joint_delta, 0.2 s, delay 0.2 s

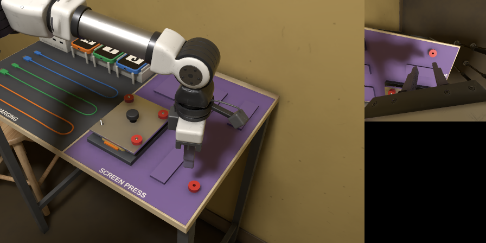R joints -37 108 92 117 76 80 -8, 640 -163 932, 1 1 -100, -94 -34 -1, 37. Torso joints 621. Base. Camera 217 -361 1471, 64 33 -69, 48 -88 3

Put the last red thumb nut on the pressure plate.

R541518554527515434080500 B500500500
